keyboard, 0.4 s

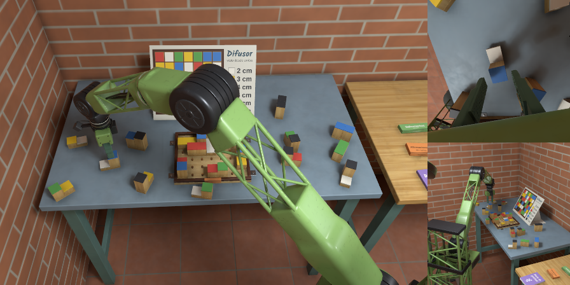R -365 992 837, 1 100 0, -29 0 96, 50. Base. Camera 1074, 0 75 66, 100 -1 0

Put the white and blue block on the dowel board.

> a1 f5
